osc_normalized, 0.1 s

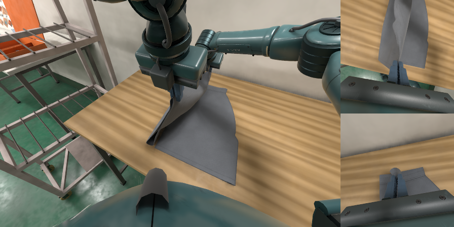R 705 -244 944, 54 -35 -77, -53 -85 1, 5. L 364 -44 1071, 27 -16 -95, -53 -85 -1, 2. Base. Head -5 46. Camera 109 -7 1274, 69 -6 -72, -9 -100 0

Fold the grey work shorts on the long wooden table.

[0.000, 0.000, 0.000, 0.000, 0.000, 0.000, 0.87, 0.000, 0.000, 0.000, 0.000, 0.000, 0.000, 1.00, 0.014, 0.021, -0.002, 0.000, 0.000]
